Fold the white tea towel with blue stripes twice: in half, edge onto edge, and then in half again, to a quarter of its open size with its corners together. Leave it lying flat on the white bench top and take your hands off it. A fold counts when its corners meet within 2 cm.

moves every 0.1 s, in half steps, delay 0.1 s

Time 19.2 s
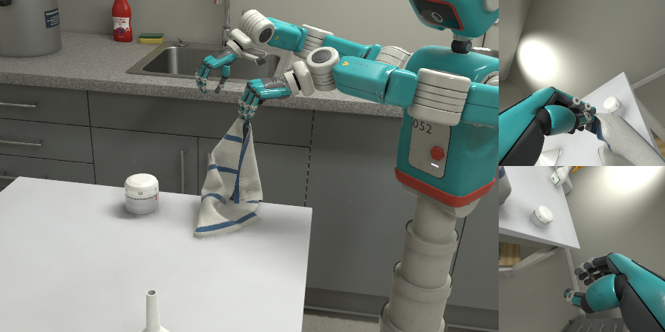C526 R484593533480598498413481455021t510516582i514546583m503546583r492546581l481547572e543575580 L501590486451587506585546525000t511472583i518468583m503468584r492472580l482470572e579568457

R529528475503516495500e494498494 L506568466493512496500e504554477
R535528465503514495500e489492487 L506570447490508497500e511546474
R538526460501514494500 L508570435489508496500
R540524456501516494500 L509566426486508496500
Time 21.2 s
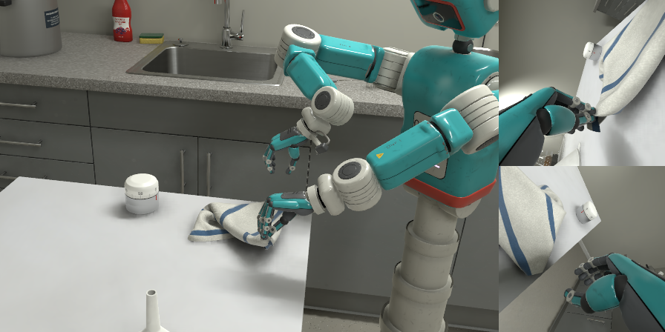C526 R520616489496599511400495508021t510516582i514546583m503546583r492546581l481547572e529567534 L512617434456588485585536462000t510472583i518468583m503468584r492472580l482470572e589569443

hold
L506500501
hold
R501498503
R498498503
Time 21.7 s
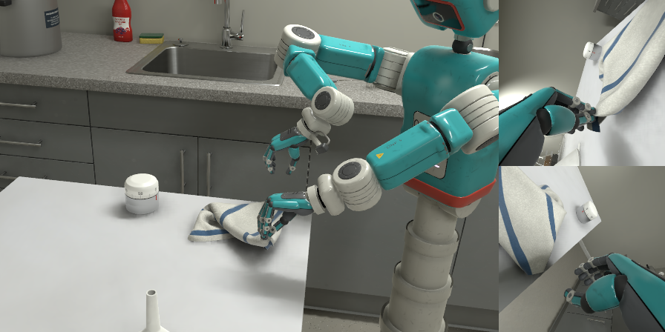C526 R519616489496599511400495508021t510516582i514546583m503546583r492546581l481547572e529567534 L512617434456588485585536462000t510472583i518468583m503468584r492472580l482470572e589569443

hold
R502498501
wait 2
R485494482498484499500t500499501i500501500m500501500r500502500l500501500
R465490461497468498500
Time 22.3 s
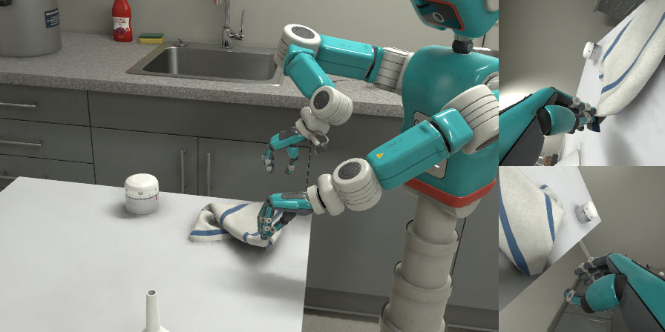C526 R519616489496599510400495507021t510516582i514546583m503546583r492546581l481547572e529567534 L512617434456588485585536462000t510472583i518468583m503468584r492472580l482470572e589569443

R450490443493456496500r500501500 L505498503
R444494434491450495500
R442500433490448497500
R444504437492450498500
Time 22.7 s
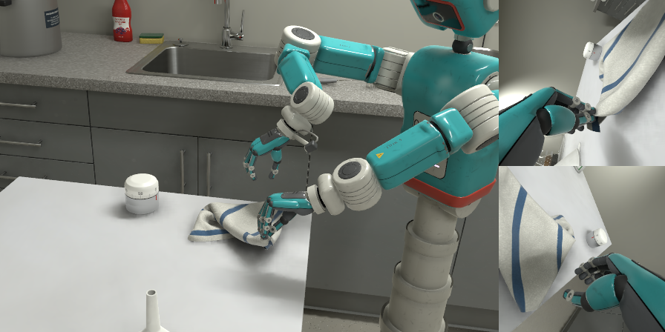C526 R509615478497600505402498479022t509515583i514547583m503547583r491547581l481548572e529568533 L512617434456588485585536462000t510472583i518468583m503468584r492472580l482470572e589569443

R453508446495456497500
R466510459495466497500
R483506478496482500500
R496500495497494501500
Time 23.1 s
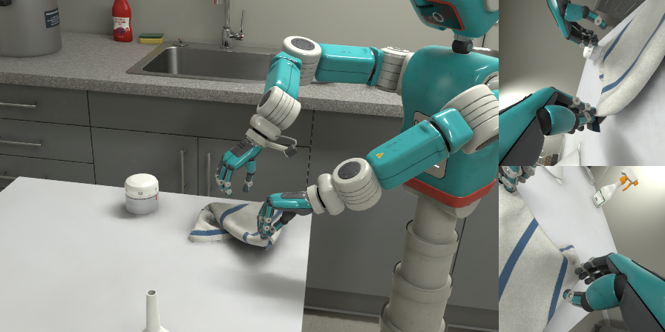C526 R498617466499600500414499448022t509515583i514547583m503547583r491547581l481548572e529573527 L512617434456588485585536462000t510472583i518468583m503468584r492472580l482470572e589569443

hold
hold
hold
hold
R506500501
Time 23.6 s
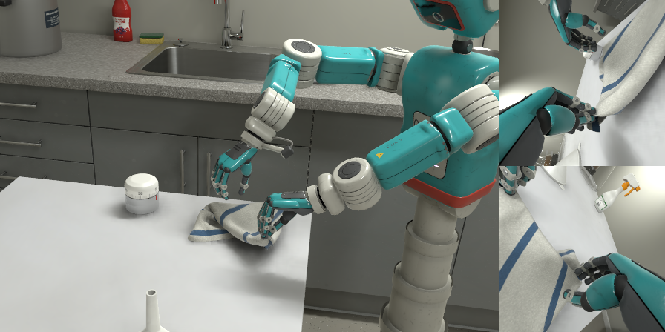C526 R497617465498600499415498448022t509515583i514547583m503547583r491547581l481548572e529573527 L512617434456588485585536462000t510472583i518468583m503468584r492472580l482470572e589569443

hold
hold
R505498503
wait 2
R508534498
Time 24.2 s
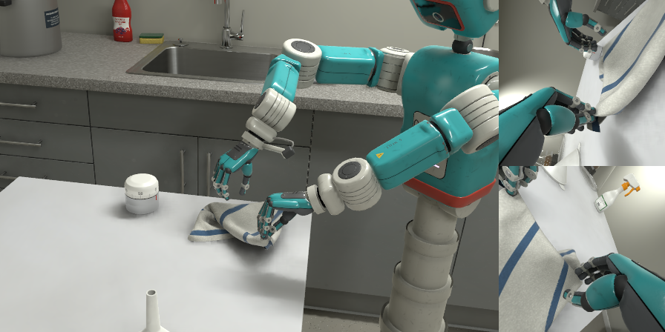C526 R498617465498600499415498448022t509515583i514547583m503547583r491547581l481548572e529573527 L512617434456588485585536462000t510472583i518468583m503468584r492472580l482470572e589569443

R514564492
R511560493
R505538499
R505522503
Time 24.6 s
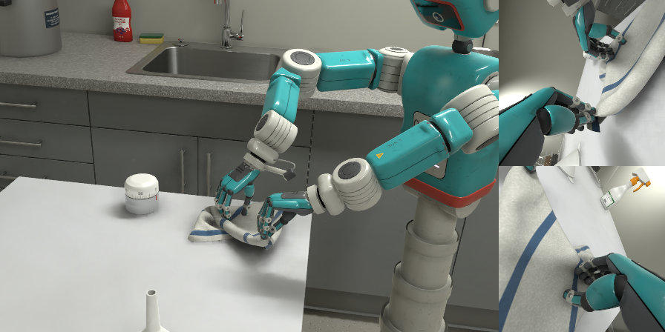C526 R499627464498600499415498448022t509515583i514547583m503547583r491547581l481548572e530578525 L512617434456588485585536462000t510472583i518468583m503468584r492472580l482470572e589569443

R505514503
Rt501500499
hold
hold
